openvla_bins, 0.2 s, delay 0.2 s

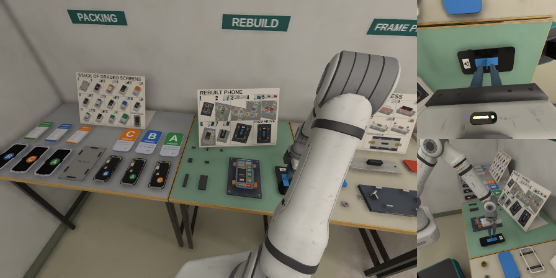R 351 150 826, -1 73 69, -10 68 -72, 16. Base. Camera 739, 0 -73 -69

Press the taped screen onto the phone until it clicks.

127 136 136 130 129 127 37 128 128 128
